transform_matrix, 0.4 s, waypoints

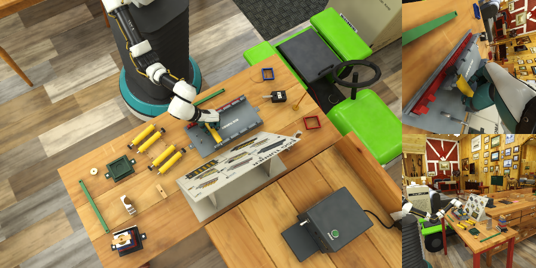R 685 -222 36, 49 -10 -87, 19 98 0, 14, tips 15 27 124, 15 67 125, 6 45 62, -10 41 56, -22 42 51. Base. Camera 996 -631 1315, -24 26 -93, 68 73 3
matrix: -0.852 0.188 0.489 0.685 0.162 0.982 -0.096 -0.222 -0.499 -0.003 -0.867 0.036; gripper: 0.014; thumb: 0.015 0.027 0.124; index: 0.015 0.067 0.125; middle: 0.006 0.045 0.062; ring: -0.010 0.041 0.056; little: -0.022 0.042 0.051
base: 0.000 0.000 0.000

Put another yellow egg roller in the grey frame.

matrix: -0.859 0.256 0.443 0.677 0.230 0.967 -0.114 -0.232 -0.458 0.004 -0.889 0.067; gripper: 0.015; thumb: 0.015 0.025 0.124; index: 0.015 0.068 0.125; middle: 0.006 0.044 0.068; ring: -0.010 0.041 0.064; little: -0.021 0.040 0.057
